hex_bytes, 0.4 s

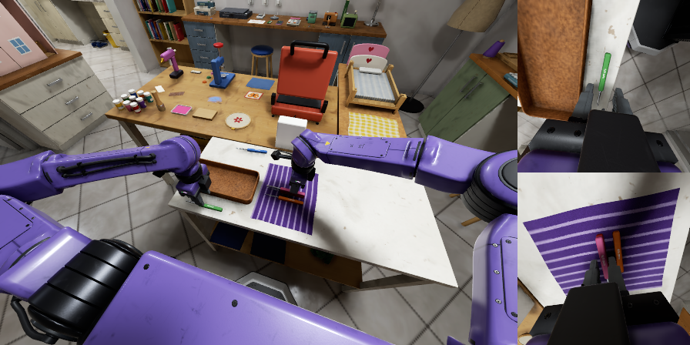R 133 541 337, 0 100 0, -28 0 -96, 18. L -188 510 283, 0 100 0, -25 0 -97, 36. Base. Camera 596, 0 80 60, 100 0 0

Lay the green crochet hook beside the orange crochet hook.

B899EA6548087FC805C5D8008008008008008009CC800800800
